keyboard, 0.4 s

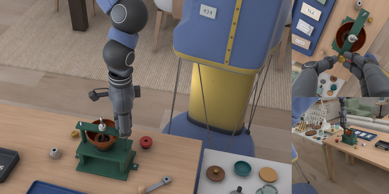R -67 743 691, 0 100 1, -14 -1 99, 14, tips 0 -18 176, 15 18 178, -15 18 177. Camera 925, 0 67 74, 100 0 0

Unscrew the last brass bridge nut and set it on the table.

> d2 w2 q43 x14
